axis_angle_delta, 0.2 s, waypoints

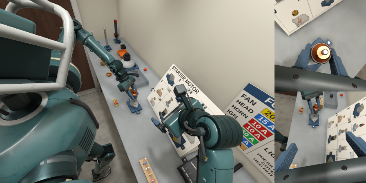R 408 -53 314, 6 75 -66, 91 23 34, 110. L 393 226 109, 36 -44 -82, -77 -64 0, 39. Base. Camera 201 -253 673, 28 64 -71, 93 -37 3

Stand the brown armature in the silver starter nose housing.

right position: 0.0 0.0 0.0
left position: 0.0 0.0 -0.2; rotation: 0.12 -0.98 0.13 0.1; gripper: 0.0
